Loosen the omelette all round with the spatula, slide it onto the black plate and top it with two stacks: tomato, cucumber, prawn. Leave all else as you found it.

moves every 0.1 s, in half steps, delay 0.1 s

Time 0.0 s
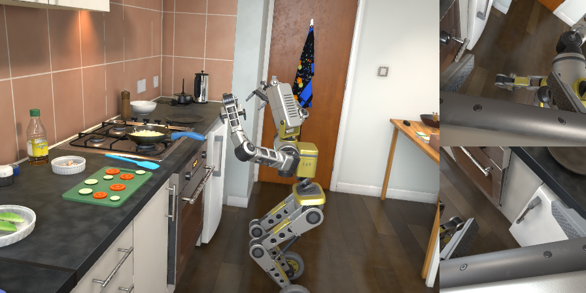C517 R559618899433565465433466566110e643630890 L524618772520564574597475495110e535635687

hold
R500498500 L500498500
R500490500e500490500 L500490500e500490500
R500480500e500480500 L500480500e500480500
R500472500e500470500 L500472500e500470500
R500464500e500464500 L500464500e500464500
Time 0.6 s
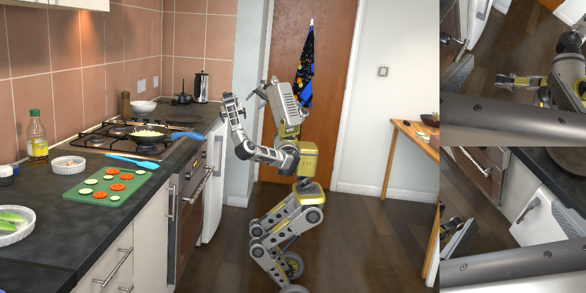C517 R559615899433565465433466566110e643626890 L524615772520564574597475495110e535631687

R500454500e498456500 L500454500e500456502
R500448500e496452500 L500448500e500452504
R500454500e498456500 L500454500e500456502
R500460500e500460500 L500460500e500460500
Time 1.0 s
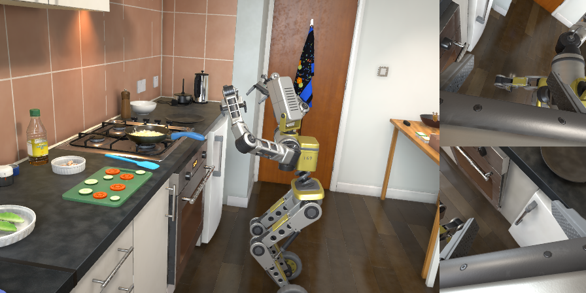C517 R559605899433565465433466566110e642616890 L524605772520564574597475495110e535621687

R500460500e500460500 L500462500e500460500
R500458500e500460500 L500460500e500460500
R500458500e500460500 L500458500e500458500
R500462500e500460500 L500460500e500460500
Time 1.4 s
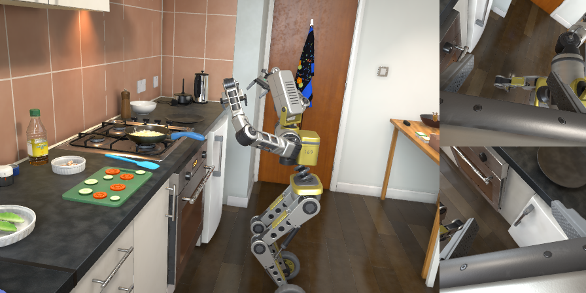C517 R559596899433565465433466566110e642607890 L524596772520564574597475495110e535613687

R500464500e500462500 L500462500e500462500
R500462500e500464500 L500464500e500464500
R500462500e500462500 L500462500e500462500
R500464500e500462500 L500462500e500462500
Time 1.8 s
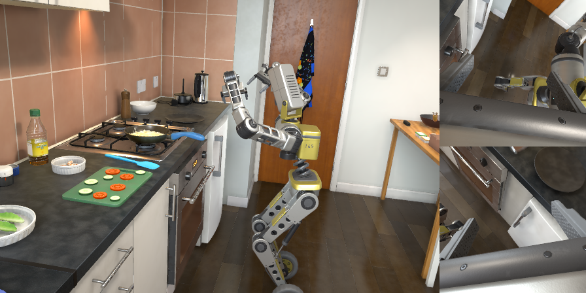C517 R559588899433565465433466566110e642598890 L524588772520564574597475495110e535604688

R500464500e500464500 L500464500e500464500
R500464500e500464500 L500464500e500464500
R500464500e500464500 L500464500e500464500
R500464500e500464500 L500464500e500464500
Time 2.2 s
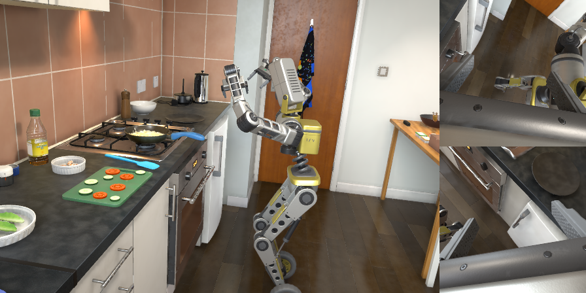C517 R559580899433565465433466566110e642590890 L524579772520564574597475495110e535596688

R500466500e500464500 L500466500e500466498
R500464500e500464500 L500464500e500464500
R500464500e500464502 L500466500e500464500
R500462500e500462502 L500462500e500462500
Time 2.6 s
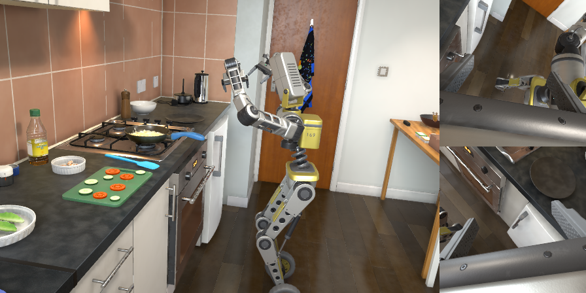C517 R559572899433565465433466566110e642583890 L524572772520564574597475495110e535588687

R500460500e500460500 L500460500e500460500
R500462500e500460500 L500462500e500462500
R500462500e500462500 L500462500e500462500
R500464500e502464500 L500464500e500462500
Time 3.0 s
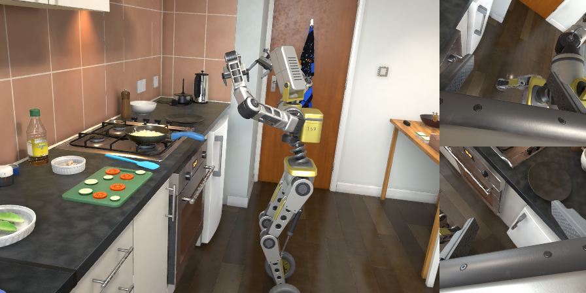C517 R559563899433565465433466566110e642574890 L524563772520564574597475495110e535580687

R500468500e504466500 L500468500e500466496
R500478500e506474500 L500478500e500474494
R500488500e502486500 L500488500e498486496
hold
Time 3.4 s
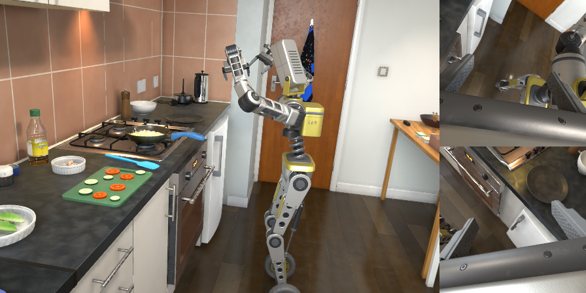C517 R559557899433565465433466566110e643568890 L524557772520564574597475495110e535574687

hold
L491500483500490502460
L481504461500478504460
L470508438499468508460
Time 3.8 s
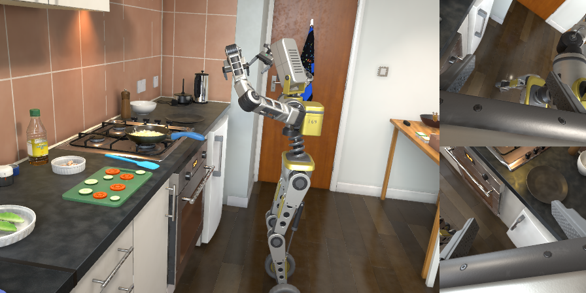C517 R559557899433565465433466566110e643569890 L523558770516564575597476500077e537575683

L461512421499458510470
L454512407499450510500
L451514398499448512500
L451514394497446512500
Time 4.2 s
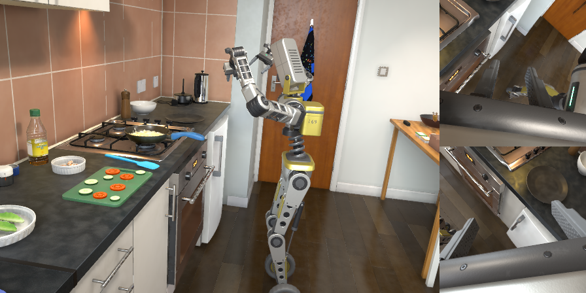C517 R559557899433565465433466566110e643568890 L514560752486564575593483532040e549579667

L451514394497446512500
L451514394499446512500
L449514392499444512500
L451514390499444512500
